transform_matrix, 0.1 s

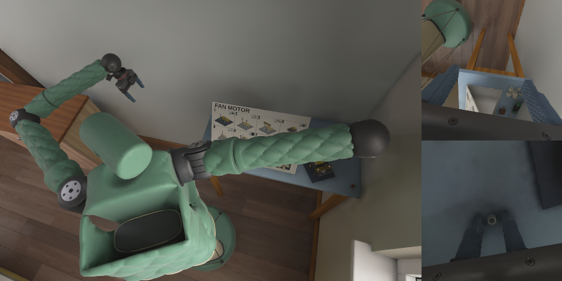R 101 -962 14, 0 0 -100, 14 99 0, 27. L 622 8 383, -12 -17 -98, 82 -58 0, 90. Base. Camera -312 -313 1296, 49 1 -87, -24 -96 -15
right matrix: -0.990 0.141 -0.003 0.101 0.141 0.990 0.003 -0.962 0.003 0.002 -1.000 0.014; gripper: 0.027
left matrix: 0.564 0.817 -0.117 0.622 0.800 -0.576 -0.169 0.008 -0.205 0.002 -0.979 0.383; gripper: 0.090
base: 0.000 0.000 0.000

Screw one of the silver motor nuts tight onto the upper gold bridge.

right matrix: -0.990 0.141 -0.001 0.101 0.141 0.990 -0.001 -0.961 0.001 -0.001 -1.000 0.015
left matrix: 0.565 0.817 -0.116 0.622 0.800 -0.576 -0.168 0.008 -0.205 0.002 -0.979 0.383
